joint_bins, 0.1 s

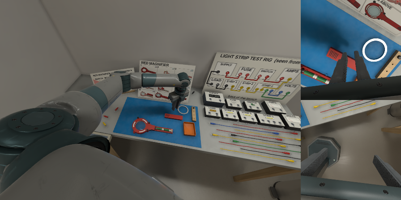R joints -15 124 15 121 -62 72 -145, 450 -427 430, 0 0 -100, 0 -100 0, 128. L joints 60 29 -75 84 -116 87 -66, 637 167 66, -1 0 -100, 87 -49 -1, 20. Torso joints 898. Base. Head 33 50. Camera 120 41 756, 54 35 -77, 55 -84 0

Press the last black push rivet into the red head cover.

128 128 128 128 128 128 128 255 132 114 128 105 129 125 120 39 128 128 128 128 128 128
